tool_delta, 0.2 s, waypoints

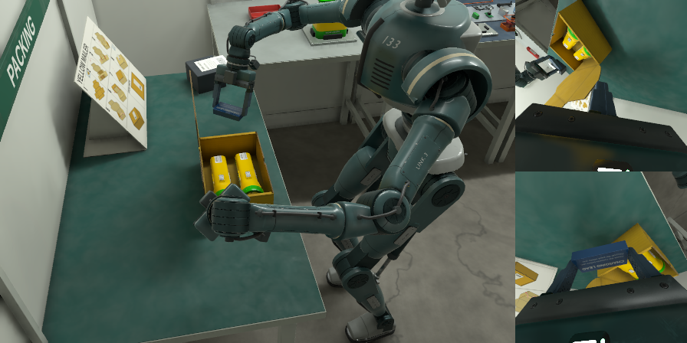R -88 815 1180, -19 90 -38, 90 0 -44, 89. L -95 738 691, -22 67 71, -67 43 -61, 0. Base. Camera 1737, 0 67 74, 100 1 0

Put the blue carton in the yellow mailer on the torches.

R442541525484499468497 L499500500 B500500500
